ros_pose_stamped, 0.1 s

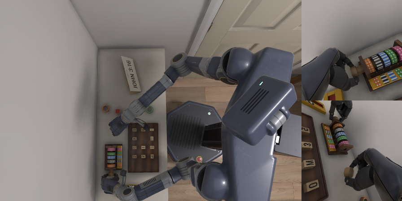R 507 119 59, 23 6 -97, 48 86 16, 13, tips 15 28 124, 16 67 125, 6 44 64, -10 41 57, -21 41 52. L 480 361 42, 8 -27 -96, -96 -28 0, 15, tips 16 -26 124, 16 -67 125, 6 -45 63, -10 -43 56, -22 -42 51. Base. Camera 322 128 1405, 4 -15 -99, -97 -24 0
right_pose: {position: {x: 0.5069, y: 0.1189, z: 0.0590}, orientation: {x: 0.254, y: 0.960, z: 0.059, w: 0.102}}
right_gripper: {position: 0.0127}
right_thumb: {thumb_x: 0.0150, thumb_y: 0.0275, thumb_z: 0.1243}
right_index: {index_x: 0.0155, index_y: 0.0669, index_z: 0.1252}
right_middle: {middle_x: 0.0063, middle_y: 0.0435, middle_z: 0.0643}
right_ring: {ring_x: -0.0095, ring_y: 0.0413, ring_z: 0.0569}
right_little: {little_x: -0.0214, little_y: 0.0409, little_z: 0.0519}
left_pose: {position: {x: 0.4802, y: 0.3615, z: 0.0417}, orientation: {x: 0.792, y: -0.593, z: 0.117, w: 0.086}}
left_gripper: {position: 0.0147}
left_thumb: {thumb_x: 0.0157, thumb_y: -0.0262, thumb_z: 0.1242}
left_index: {index_x: 0.0159, index_y: -0.0669, index_z: 0.1250}
left_middle: {middle_x: 0.0063, middle_y: -0.0448, middle_z: 0.0626}
left_ring: {ring_x: -0.0103, ring_y: -0.0430, ring_z: 0.0561}
left_little: {little_x: -0.0217, little_y: -0.0416, little_z: 0.0510}
base: {forward: 0.0000, left: 0.0000, turn_left: 0.000}

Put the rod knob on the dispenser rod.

right_pose: {position: {x: 0.5122, y: 0.1178, z: 0.0657}, orientation: {x: 0.295, y: 0.950, z: 0.091, w: 0.043}}
right_gripper: {position: 0.0000}
right_thumb: {thumb_x: 0.0161, thumb_y: 0.0382, thumb_z: 0.1214}
right_index: {index_x: 0.0163, index_y: 0.0564, index_z: 0.1219}
right_middle: {middle_x: 0.0063, middle_y: 0.0445, middle_z: 0.0627}
right_ring: {ring_x: -0.0101, ring_y: 0.0417, ring_z: 0.0564}
right_little: {little_x: -0.0211, little_y: 0.0409, little_z: 0.0520}
left_pose: {position: {x: 0.4804, y: 0.3615, z: 0.0415}, orientation: {x: 0.793, y: -0.592, z: 0.116, w: 0.086}}
left_gripper: {position: 0.0001}
left_thumb: {thumb_x: 0.0190, thumb_y: -0.0435, thumb_z: 0.1198}
left_index: {index_x: 0.0172, index_y: -0.0508, index_z: 0.1199}
left_middle: {middle_x: 0.0063, middle_y: -0.0447, middle_z: 0.0631}
left_ring: {ring_x: -0.0106, ring_y: -0.0425, ring_z: 0.0556}
left_little: {little_x: -0.0213, little_y: -0.0415, little_z: 0.0510}
base: {forward: -0.0001, left: 0.0000, turn_left: 0.000}
